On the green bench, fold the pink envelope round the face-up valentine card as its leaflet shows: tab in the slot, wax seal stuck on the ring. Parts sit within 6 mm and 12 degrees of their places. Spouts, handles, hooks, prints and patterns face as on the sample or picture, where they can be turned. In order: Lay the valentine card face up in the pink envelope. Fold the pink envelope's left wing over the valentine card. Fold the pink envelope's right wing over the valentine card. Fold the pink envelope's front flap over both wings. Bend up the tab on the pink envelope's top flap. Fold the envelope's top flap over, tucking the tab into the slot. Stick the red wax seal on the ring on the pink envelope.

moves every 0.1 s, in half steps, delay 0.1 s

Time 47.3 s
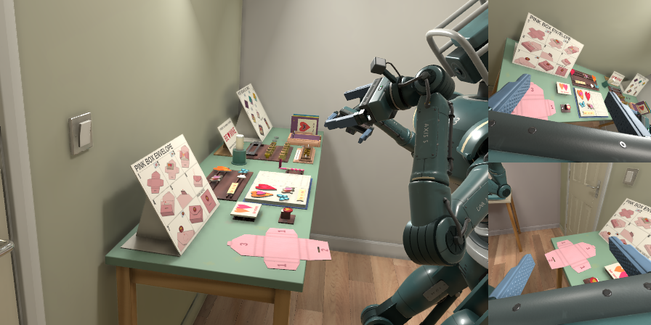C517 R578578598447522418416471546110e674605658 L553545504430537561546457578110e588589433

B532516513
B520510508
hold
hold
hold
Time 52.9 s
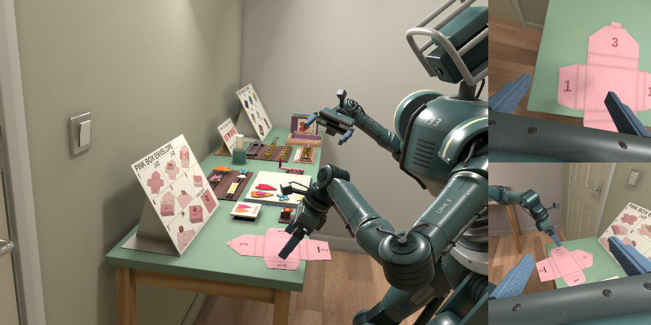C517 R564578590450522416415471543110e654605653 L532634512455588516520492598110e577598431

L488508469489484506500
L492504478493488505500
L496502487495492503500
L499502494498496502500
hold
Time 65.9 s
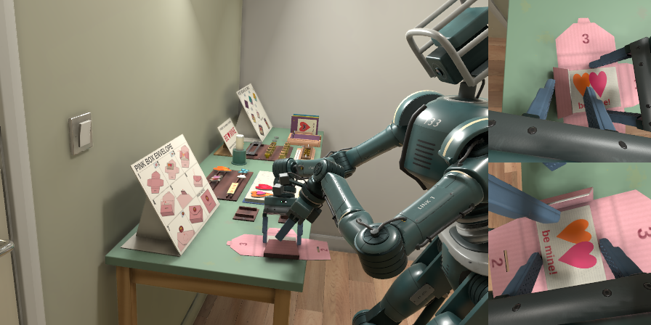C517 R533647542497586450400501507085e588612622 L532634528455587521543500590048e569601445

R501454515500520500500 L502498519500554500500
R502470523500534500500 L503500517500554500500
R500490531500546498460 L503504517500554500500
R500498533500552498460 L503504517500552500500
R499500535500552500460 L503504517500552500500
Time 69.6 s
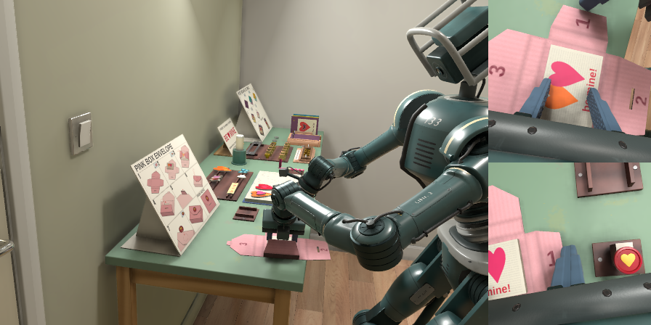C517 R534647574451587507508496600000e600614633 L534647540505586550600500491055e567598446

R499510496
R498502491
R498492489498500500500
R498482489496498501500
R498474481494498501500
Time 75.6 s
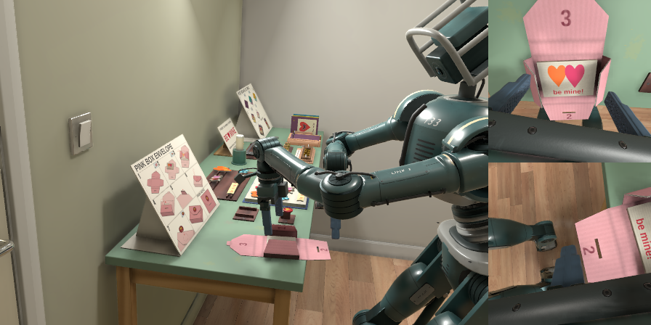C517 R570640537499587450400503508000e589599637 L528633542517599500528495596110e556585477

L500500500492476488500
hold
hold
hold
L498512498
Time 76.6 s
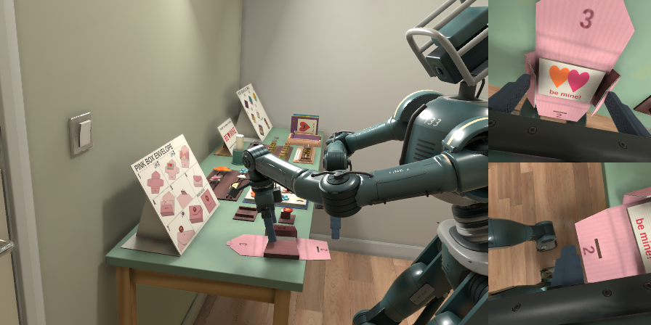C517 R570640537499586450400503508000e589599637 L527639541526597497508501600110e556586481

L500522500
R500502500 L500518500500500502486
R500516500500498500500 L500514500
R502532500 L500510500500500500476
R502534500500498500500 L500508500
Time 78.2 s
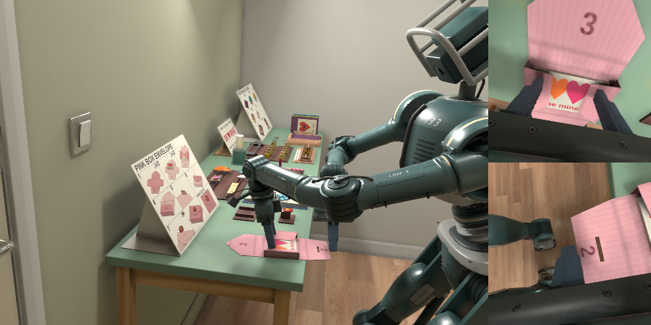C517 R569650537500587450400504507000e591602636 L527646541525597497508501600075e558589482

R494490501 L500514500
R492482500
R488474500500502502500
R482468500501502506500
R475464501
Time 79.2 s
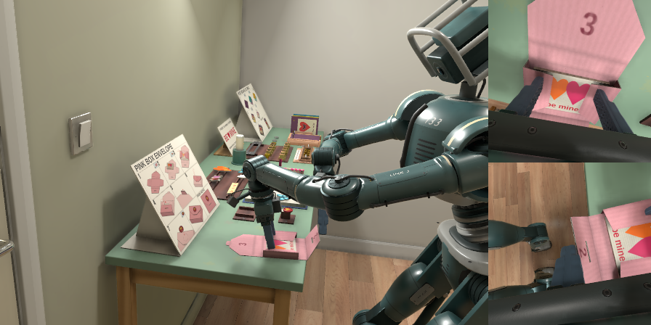C517 R559637537497587451400501507000e586596635 L527646541525597497509501600075e558589482

R473524503
R500536502
R512546500
R516560501
R507540497
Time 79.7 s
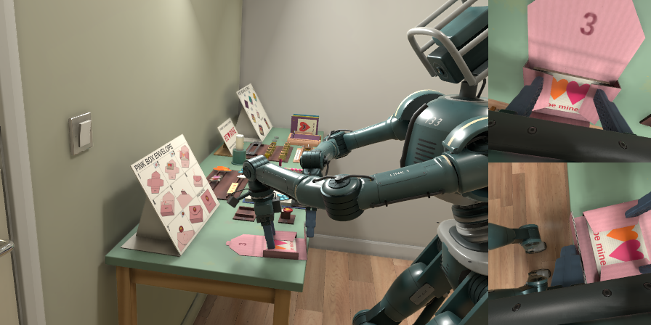C517 R553643538497587451400500507000e586598634 L527646541524597497509501600075e558589482

R500514500
R494504501
R490500500
R490492500499500504500e495490503
R490484500500500508500
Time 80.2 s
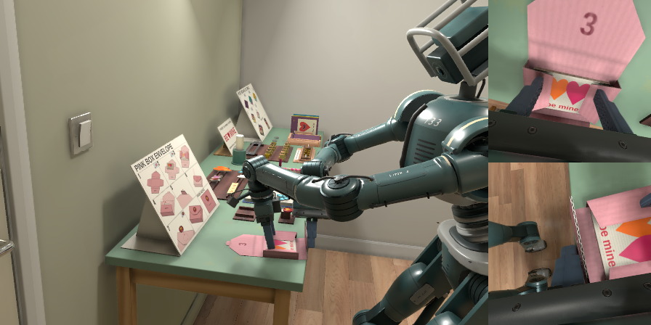C517 R553648538497587451400501507000e587600633 L527646541525597497509501600075e558589482

R485480501501500515500
R477480502500500520500
R471486502501500525500
R469492502501500525500
R479498502501502515500
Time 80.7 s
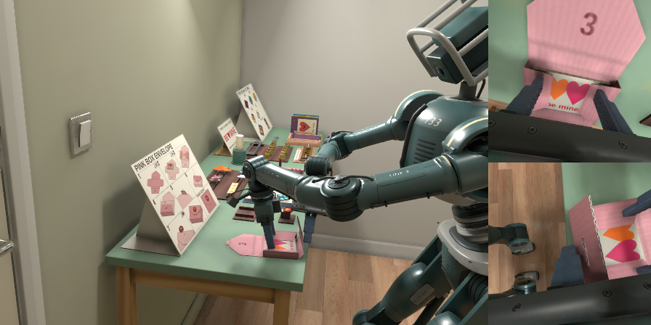C517 R550644538485586451401487507000e586598634 L527646541525597497509501600075e558589482

hold
R496502501500500502500
hold
hold
R496498497501518496500
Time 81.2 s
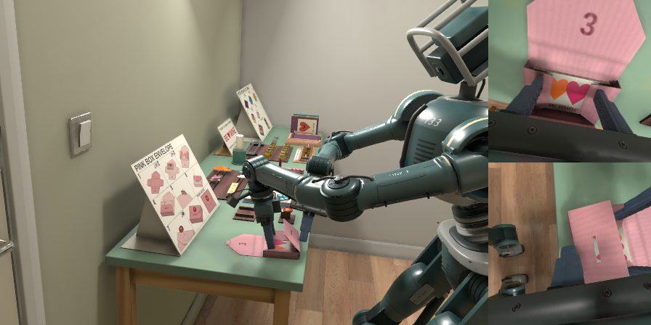C517 R547644538479585451402480507000e587598635 L527646541525597497509501600075e557589482

R497496495500538492500
R497492495497546493500
R497492495495550493500
R496496499495552493500
R494496501497550495500
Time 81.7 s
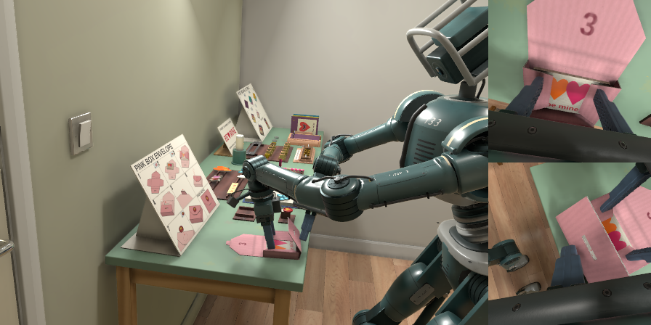C517 R547642538470586458408486537000e586602632 L527646541525597497509501600075e557589482

R493496503497550495500
R495496503495552495540
R493498503495552495540
R493498503497550495540
R493498505496550497540
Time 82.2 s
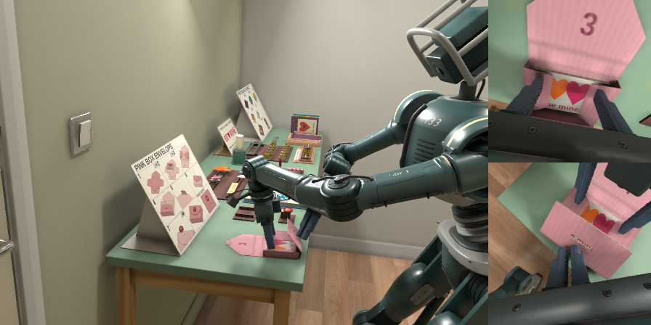C517 R546641538457586473436492576011e587608625 L527646541525597497508501600075e558589482

R493498505494552499540e492514466
R491500504494552499540e481498470
R489500504494552499540e473484472
R491500504494550499540e470478474
R491500504496548499536e470476474
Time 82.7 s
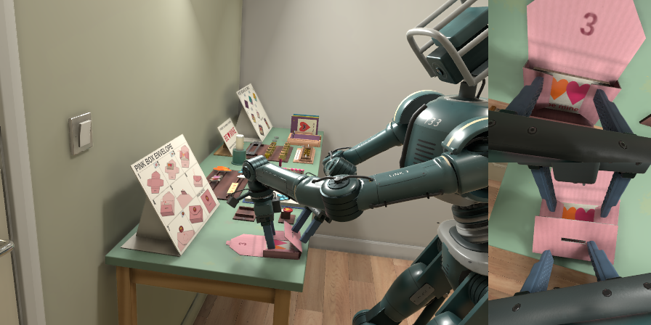C517 R544640539450586491478497598056e583610616 L527646541525597497508501600075e558589482

R489500504498536502500e476480479
R487502504497524504500e484486487
R485504503499512504500e491488496
R481506502499504506500e491486502
R480506500499500506500e491484504
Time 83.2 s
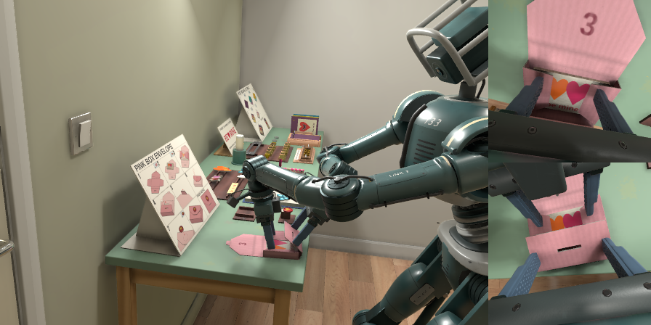C517 R541640540447585504507499600092e577605611 L527646541525597497508501600075e558589482

R482508500501500504500e491484504
R485510501501500504500e493486503
R489514502e495490503 L504510501
R494518501e495492503 L504496501
R496520501e496492501 L502480500502500498460
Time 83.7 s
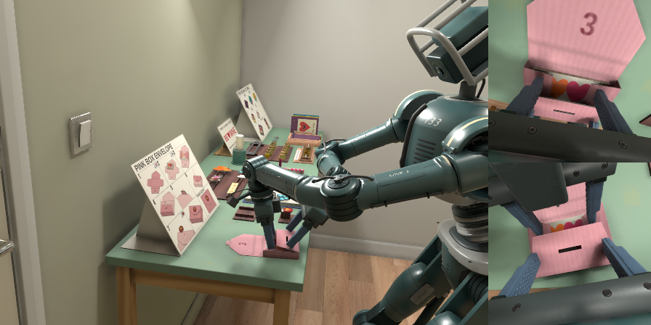C517 R537642540444582504507500600092e575601612 L527646541525597497508501600075e558589482

R500516500e498496502 L492466500503502505460
L480460500502504511460
L471472502505520515460
L467484504511536518460
L467494504511542518460
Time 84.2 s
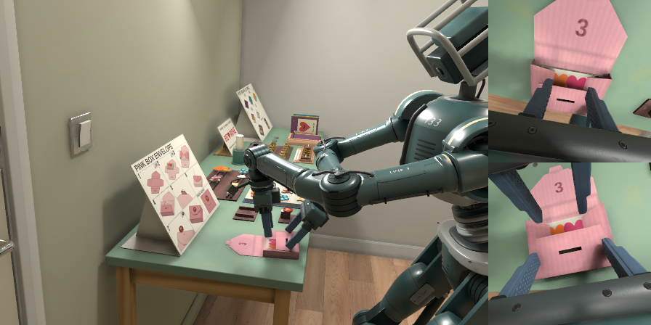C517 R537643540443582504508500600092e574600613 L523638541518598498515499599044e556585480

L463496503511544518465
L463498503513544519500
L463498503513544519500
L465498503511544518500
L465498503511544518500
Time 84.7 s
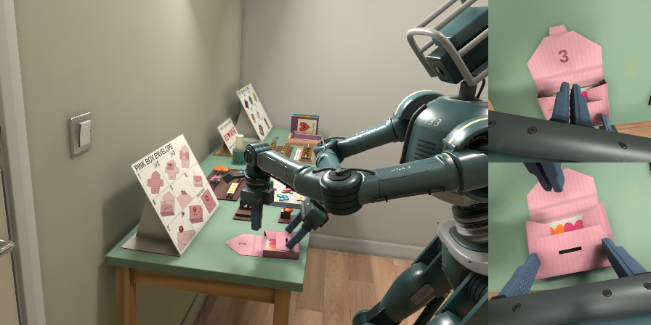C517 R537643540443582504508500600092e574600613 L514637542501600506554495584000e555583477

L465500501513544519500
L467502502513544519500
L465506503513544519500
L466508506513544519500
L467514504515544519500
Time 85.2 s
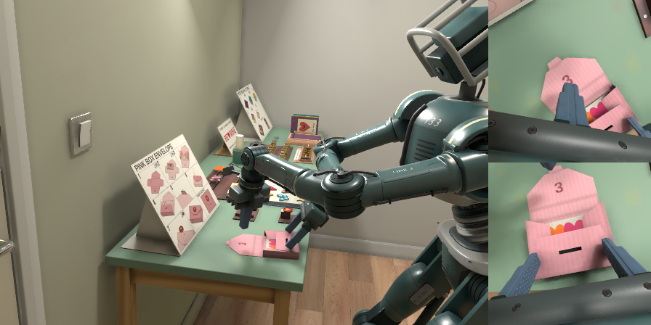C517 R537643540443582504508500600092e574600613 L505637543489598519584499555000e556583472

L467516504515544519500
L467518504515544519500
L469520504517544520500
L469522504517544518500
L471524504515542517500
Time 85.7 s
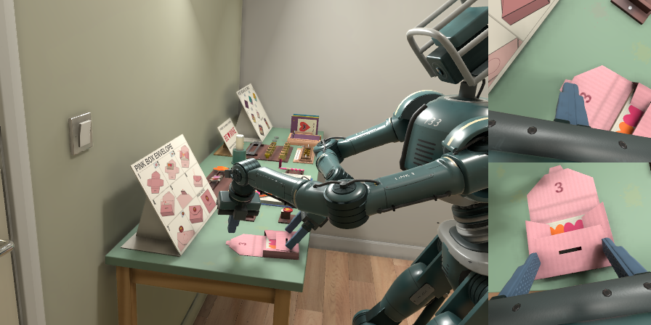C517 R537643540443582504508500600092e574600612 L497641545484591538598510517000e557588469

L475526505511534514500
L481528502508524512500
L491528502505514507500
L498528500
L500518500
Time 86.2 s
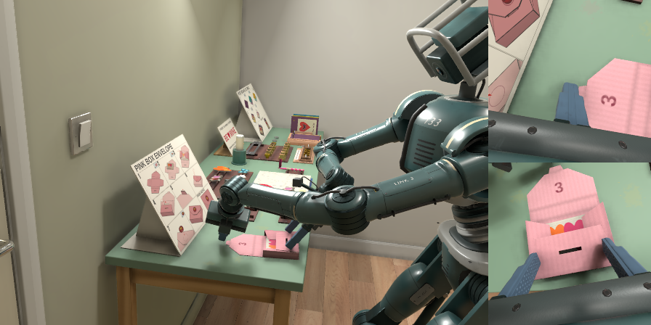C517 R537643540443582504508500600092e574600612 L491647546486585551597521492000e558592472

L500508500
hold
hold
R500516500 L502506500
R500518500e498494502 L504504503
Re496492501 L507504503500502498500
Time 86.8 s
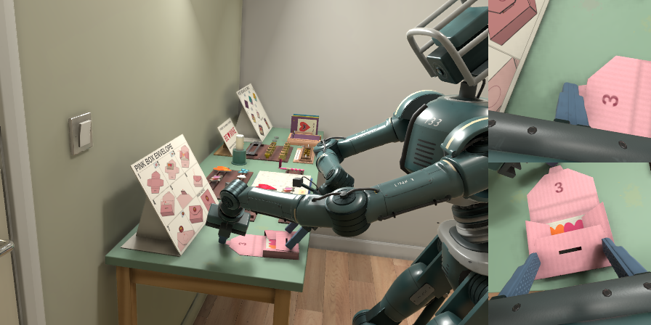C517 R537643540443582504508500600092e574600612 L492649545486585551597522492000e559593472

L510504502
L506500499
L504498501
L504494501
L504494501
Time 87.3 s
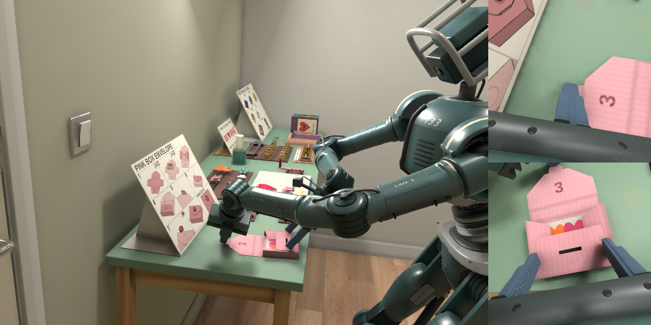C517 R537643540443582505508500600092e573598612 L492648546486584552597522491000e559593471

L500498500
R500518502500498498500 L496504501
L496508501
L498508500
L502506498
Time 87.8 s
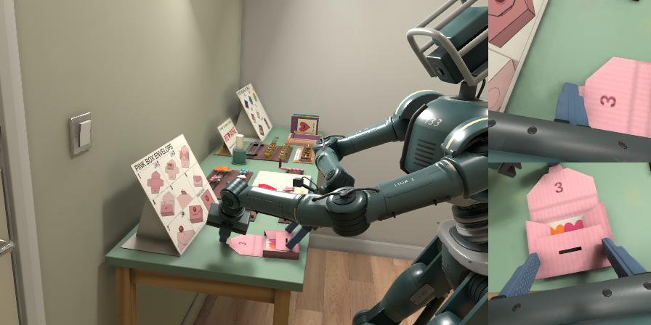C517 R537643540442581504508500600092e573598613 L492649546487584552597521491000e559593472

L506502499
L510500500
L513498498
L516496499499502494500
L518494500498502489500
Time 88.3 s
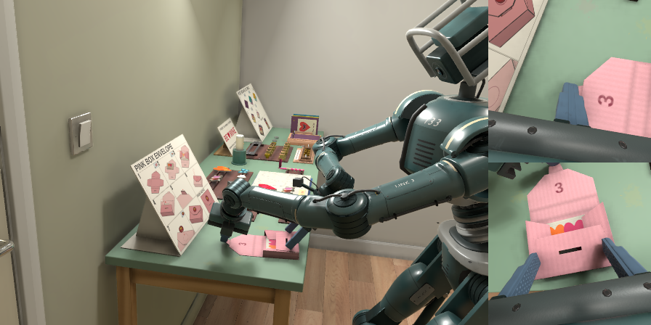C517 R537643540442582504508500600092e573598613 L493648546486584552597522491000e559593470

L518498500498500489500
L515502499498500489500
L512510500498500489500
L508512500500500490500
L504504501
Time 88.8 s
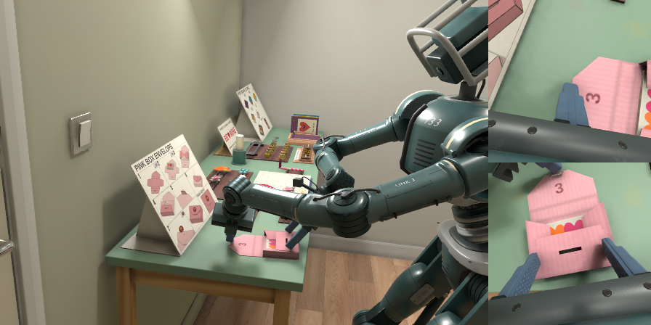C517 R537643540442581504508500600092e573598613 L497648545493586551599513491000e559593470

L500490500
L496482501
L492482500
L485488501
L481496502
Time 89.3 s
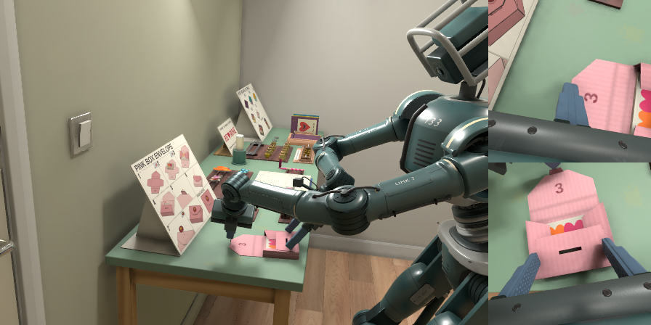C517 R537643540442581504507500600092e573598613 L497645545495586551599511491000e558591471

L481504502
L484512501
L490526500
L496534499
L500524500
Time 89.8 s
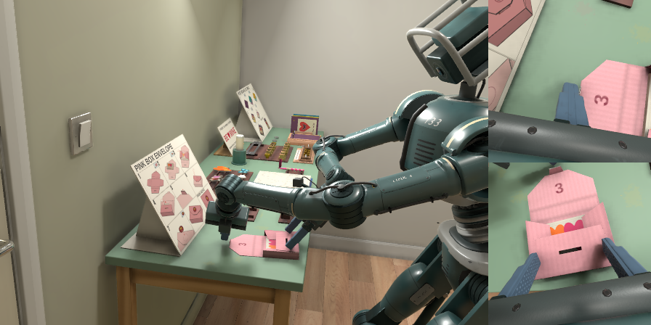C517 R537643540442581504507500600092e573598613 L493648546495586551599511491000e558590476

L500510500
hold
L498506500498500498500
hold
hold
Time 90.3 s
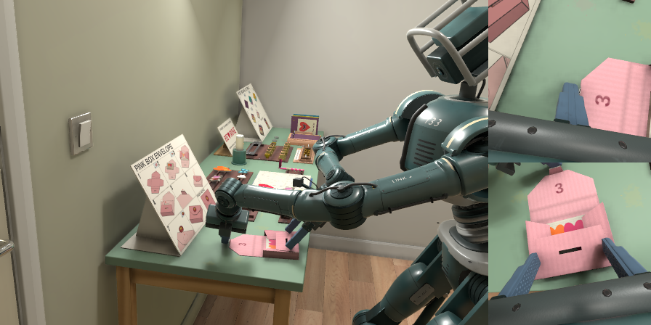C517 R537643540442581504507500600092e573598613 L493649546495586551599511491000e558591477

L504504499500500498500
L509504498499500496500
L511504498
L508504500499500496500
L504500501499500494500
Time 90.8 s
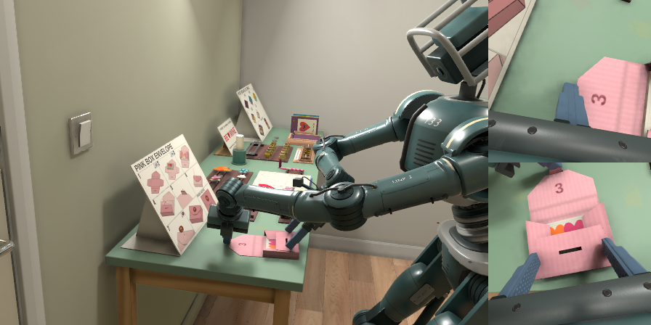C517 R537643540442581504507500600092e573598613 L495649546497586550599509491000e558591476

L504494501500502492500
L504486501
L506482501499500494500
L510478500499500494500
L512474500499502494500
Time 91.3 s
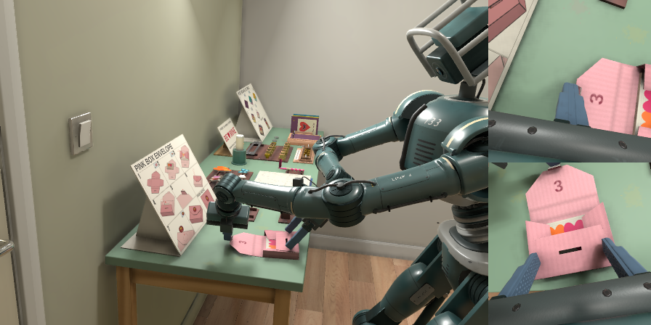C517 R537643540442581504507500600092e573598613 L495646545500587550600505491000e557590477

L518472500500502492500
L525470499
L535474499
L545482499
L554492496
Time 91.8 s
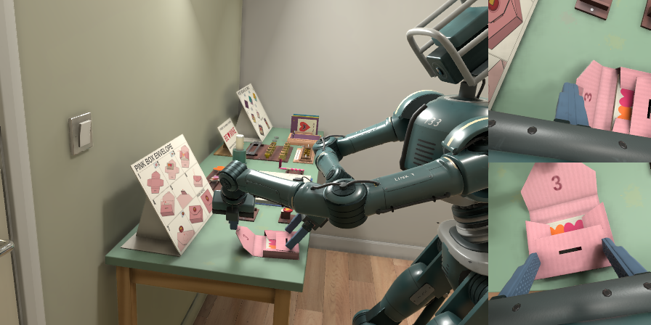C517 R537643540442581504507500600092e573598613 L501637545502587550600502491000e557588471

L560504495
L556512497
L544512496
L521530498
L496548499
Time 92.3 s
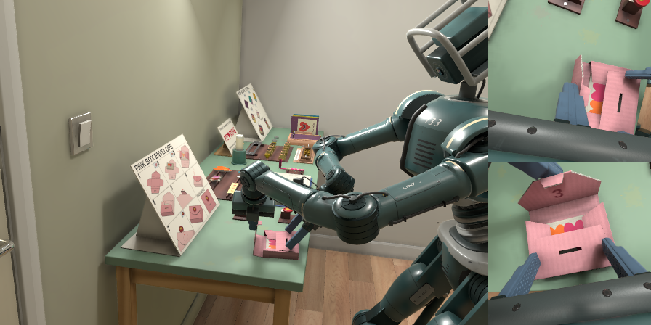C517 R537643540442581504507500600092e573598613 L514638544503587550600502491000e560591459

L485556501
L483548503500500498500
L489532502
L498518500
L504506501
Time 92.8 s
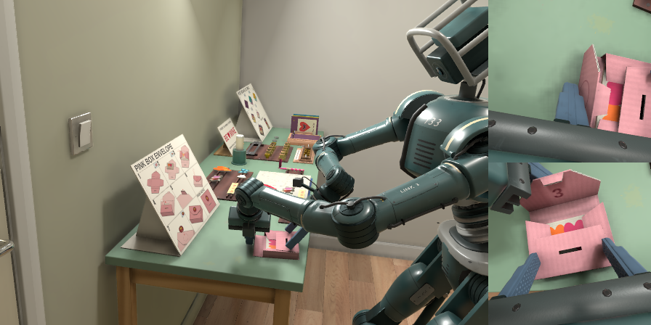C517 R537643540442581504507500600092e573598613 L511648544505587550600500491000e561595463

L506502499
L506492499
L508486500
L513480498
L519478498
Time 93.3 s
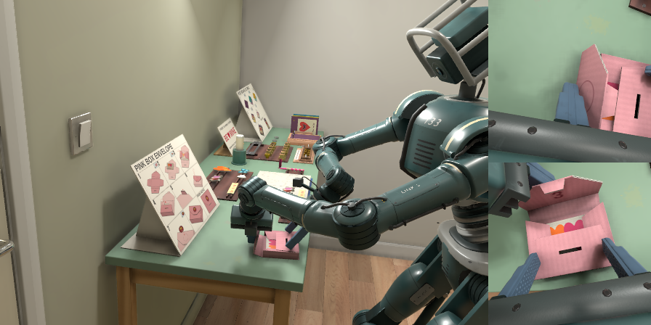C517 R537643540442581504507500600092e573598613 L513647544504587550600501491000e561595461

L527484499
L527490497
L516490499
L504486501
L504484501
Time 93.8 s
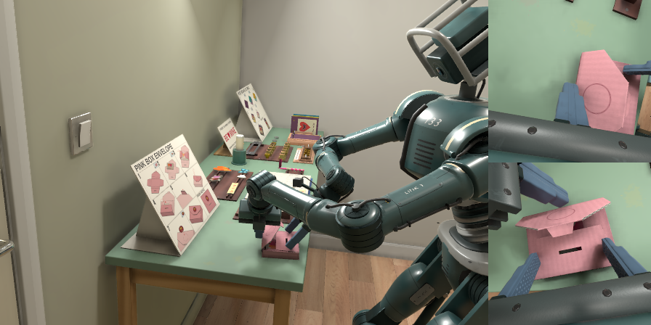C517 R537643540442581504507500600092e573598613 L518643544504587550600501491000e561594457

L513488498
L519494498
L521498498
L519502498
L515504499
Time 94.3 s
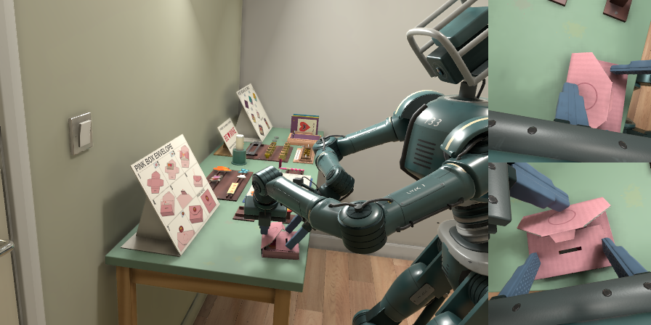C517 R537643540442581504507500600092e573598613 L522640543504587550600501491000e562593454

L508504500
hold
hold
hold
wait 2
L496502499
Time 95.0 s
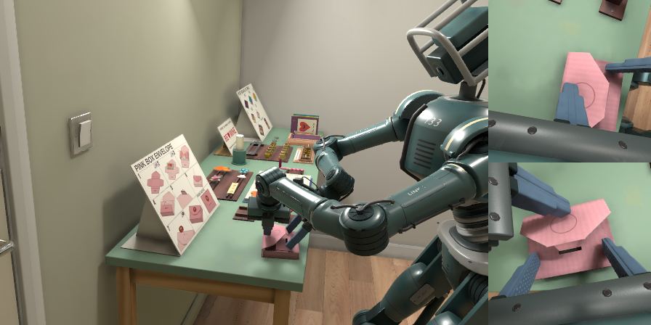C517 R537643540442581504507500600092e573598613 L524640543504587550600500491000e562594453

hold
hold
hold
L498504500
L500506500
L500508500
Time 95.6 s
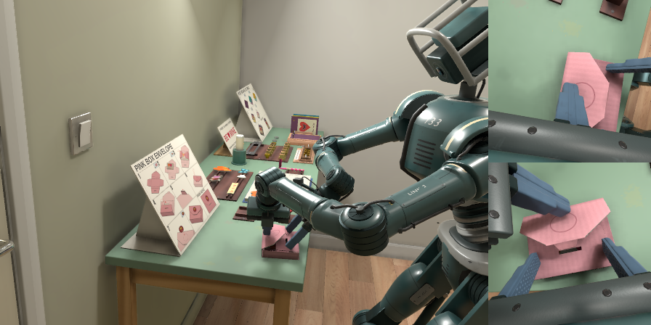C517 R537643540442581504507500600092e573598613 L523640543504586550600500491000e562594453

L500508500
hold
R500516502 L498506502
R500508502 L500506500
R500500500 L500506500
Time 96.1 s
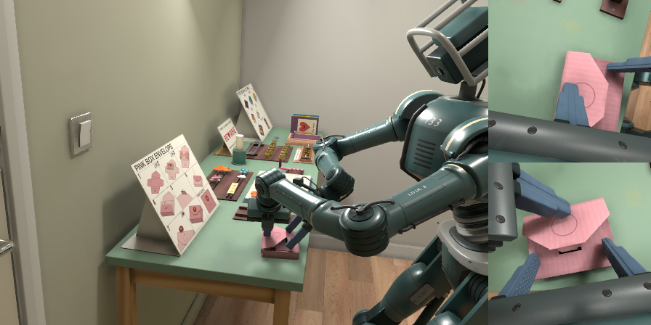C517 R537643540442581504507500600092e573598613 L523641543504587550600500491000e563594453

R500498500 L502506500
R500498500
L502506500
R500500500 L500508500
L500508500
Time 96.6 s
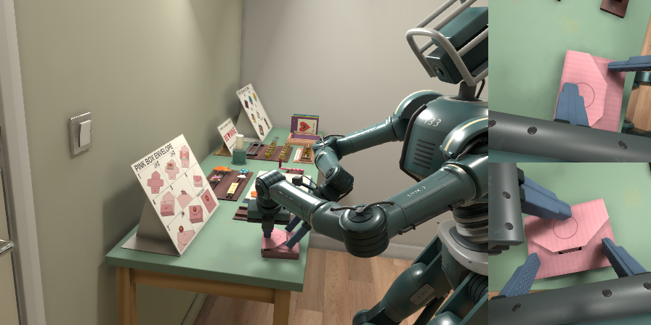C517 R537642540443582504507500600092e573597613 L524642543504587550600500491000e563594453

L500510500
hold
hold
hold
R502476500500500498500e485470501 L500484500
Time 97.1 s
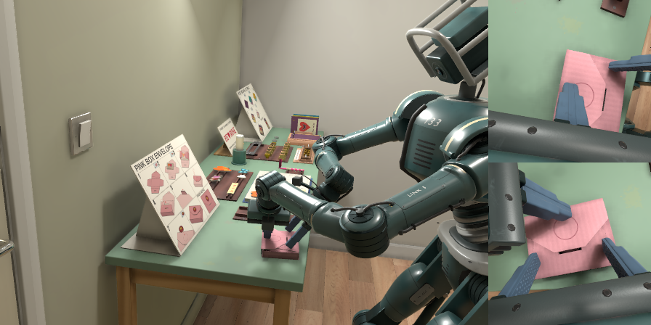C517 R537642540443582504507500600092e573597613 L524643543504586550600500491000e563595453

R507452503499500496464e481452504 L499460494498500500540
R511440518499496494500 L498444471500500500540e501482476
R513448539499488494500 L499446443500500500540
R509468571501478494500 L501456421500500500540
R507490597501468494500 L502462409500500500540
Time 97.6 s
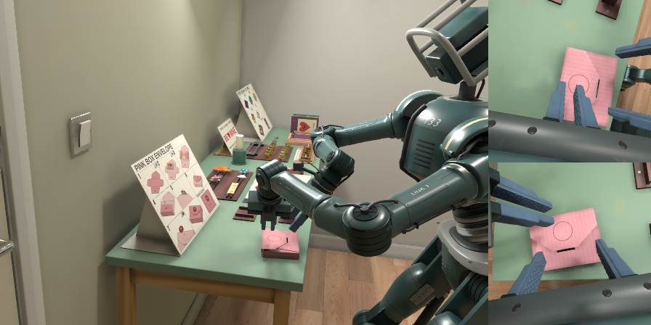C517 R539631544446584502503500600069e572589618 L523633537505587550600500491018e563591447

R509502612501464494500 L503466403500500500533
R511504612501466494500 L504468405
R511504612501466494500e605454608 L503470411
R509504610501466496500 L502476427
R508502604501468496500 L500486457
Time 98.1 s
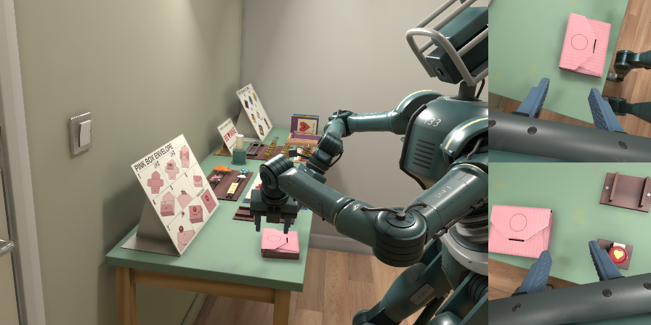C517 R542631572453587486472500596056e594579650 L524624512504587550600501491060e572586429

R507502587501474496500 L501496486
R502502553502484498500
hold
hold
hold
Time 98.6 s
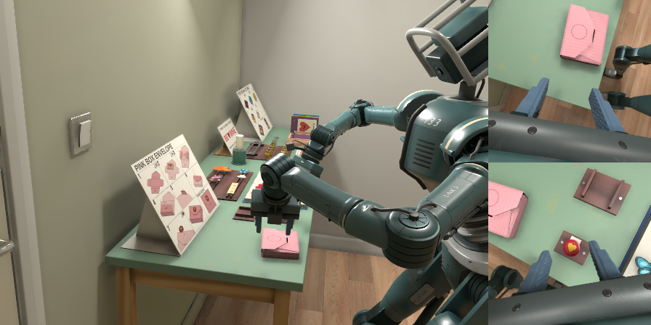C517 R543631590458588478454500589056e612573661 L524622506504587550600500491060e574584426

hold
R500500500
hold
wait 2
R496518497500500500494 L502500500
R491534496500500500490
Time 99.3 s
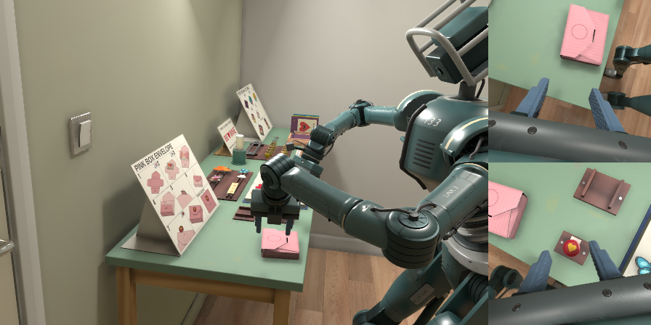C517 R543631590458588479454500589054e611573661 L524622506504587549600500491060e574584426

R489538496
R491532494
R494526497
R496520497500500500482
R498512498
